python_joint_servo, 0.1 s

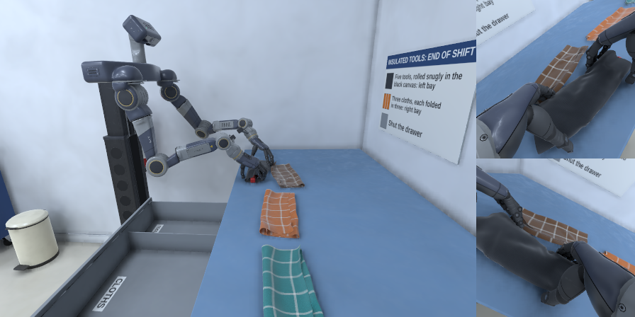R joints -1 18 -12 85 8 -60 17, 562 -80 838, 6 26 -96, 100 0 6, 79, tips 14 -1 124, 22 93 125, 4 94 125, -13 95 122, -27 92 108. L joints 28 40 -53 71 45 -59 -1, 590 85 848, -8 -21 -97, -91 42 -2, 96, tips 15 12 123, 21 -106 124, 4 -106 125, -13 -107 122, -28 -102 103. Torso joints 612. Base. Camera 631 -1213 1282, -12 95 -30, 99 11 -4
right.servo_j([-0.010, 0.317, -0.211, 1.490, 0.132, -1.055, 0.297])
right.gripper.move(0.079)
right.move_thumb(0.014, -0.001, 0.124)
right.move_index(0.022, 0.093, 0.125)
right.move_middle(0.004, 0.094, 0.125)
right.move_ring(-0.013, 0.095, 0.122)
right.move_little(-0.027, 0.092, 0.108)
left.servo_j([0.480, 0.699, -0.929, 1.238, 0.785, -1.028, -0.026])
left.gripper.move(0.096)
left.move_thumb(0.015, 0.012, 0.123)
left.move_index(0.021, -0.106, 0.124)
left.move_middle(0.004, -0.106, 0.125)
left.move_ring(-0.013, -0.107, 0.122)
left.move_little(-0.028, -0.102, 0.103)
torso.move(0.612)
base.move(0.000, 0.000, 0.000)

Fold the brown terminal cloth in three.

right.move_thumb(0.015, -0.001, 0.124)
right.move_index(0.021, 0.093, 0.125)
right.move_middle(0.004, 0.093, 0.125)
right.move_little(-0.027, 0.095, 0.107)
left.servo_j([0.490, 0.677, -0.933, 1.265, 0.751, -1.029, 0.009])
left.move_ring(-0.013, -0.106, 0.122)
left.move_little(-0.028, -0.104, 0.103)
